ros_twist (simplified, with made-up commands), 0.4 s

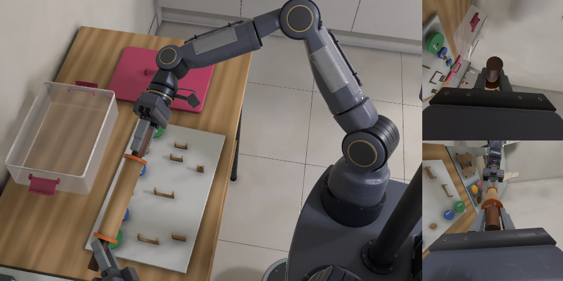R 572 -3 273, 5 93 -36, 9 36 93, 34. L 583 218 185, 71 -70 7, 25 35 90, 25. Base. Camera 202 624 1303, 17 -55 -81, -95 -30 0

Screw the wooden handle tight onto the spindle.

right_twist: {linear: {x: 0.002, y: 0.000, z: 0.000}, angular: {x: -0.11, y: -1.94, z: 0.76}}
right_gripper: {position: 0.034}
left_twist: {linear: {x: 0.000, y: 0.000, z: 0.000}, angular: {x: 0.00, y: 0.00, z: 0.00}}
left_gripper: {position: 0.000}
cmd_vel: {linear: {x: 0.000, y: 0.000}, angular: {z: 0.000}}
